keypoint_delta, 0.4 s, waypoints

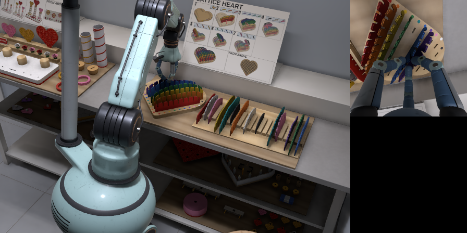R -28 1019 1582, -9 99 -9, -34 5 94, 15, tips 0 -16 147, 13 8 147, -13 8 146. Base. Camera 1906, 0 61 79, 100 0 0

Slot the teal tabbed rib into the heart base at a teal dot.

R563481459512500495500501499t500501500i500500500m500500500 B500500500
